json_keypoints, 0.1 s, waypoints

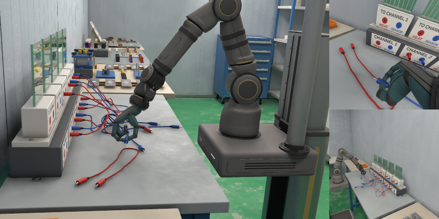R 440 74 44, -13 44 -89, 97 -13 -20, 2, tips 14 29 90, 15 49 92, 6 38 53. Base. Camera 504 1140 439, -16 -95 -26, -99 15 5
{"arm": {"points": [455.5, 21.3, 150.6, 429.5, 75.7, 46.2, 451.0, 72.7, 41.7], "thumb": [14.1, 29.0, 90.0], "index": [15.2, 49.2, 91.5], "middle": [5.5, 38.2, 52.7]}, "base": [0.0, 0.0, 0.000]}

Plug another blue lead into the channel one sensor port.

{"arm": {"points": [520.8, 27.8, 156.6, 491.4, 82.2, 53.3, 507.1, 72.5, 45.6], "thumb": [13.8, 36.0, 87.1], "index": [17.2, 41.5, 87.4], "middle": [5.6, 37.5, 53.2]}, "base": [0.0, 0.2, 0.000]}
